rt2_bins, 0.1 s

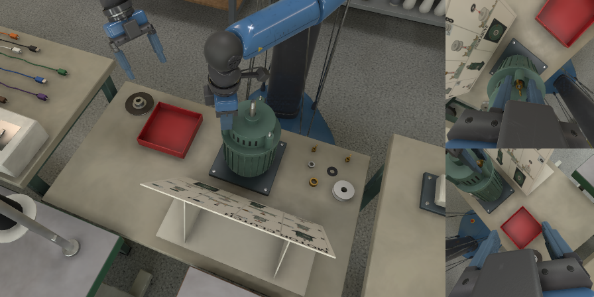R 394 -373 303, 33 38 -87, 75 -67 0, 80. L 471 -153 235, 0 0 -100, -96 -30 0, 30. Base. Camera 938 -45 914, -49 -13 -86, -20 98 -3

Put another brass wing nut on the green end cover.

0 128 128 128 128 128 128 37 128 128 133 128 128 128 173 128 128 128
